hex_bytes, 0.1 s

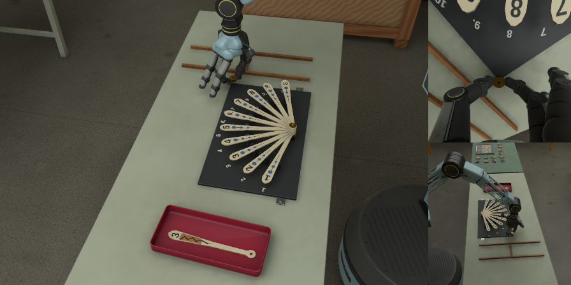R 28 974 1274, 1 100 -1, -80 0 -60, 20, tips 0 -25 176, 30 105 172, 0 19 178, -30 104 173. Camera 1008, -2 71 70, 100 4 0

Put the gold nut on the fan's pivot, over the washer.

84080A791803800709F758008008008007D880A800800800800800800
